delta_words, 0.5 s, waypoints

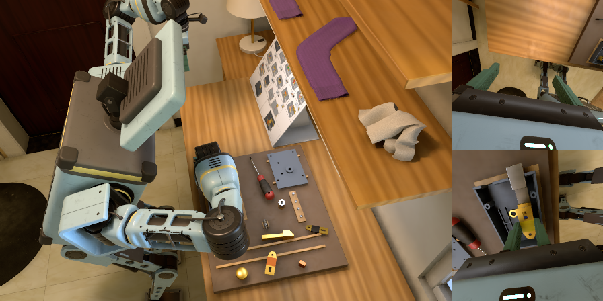R -114 1073 684, 0 100 0, -98 1 -18, 27. L -208 828 1111, 0 100 0, 13 0 -99, 110. Base. Camera 1152, -6 78 63, 100 7 0

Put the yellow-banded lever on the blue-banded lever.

R left 1 down 13 close 5 L right 0 B500500500
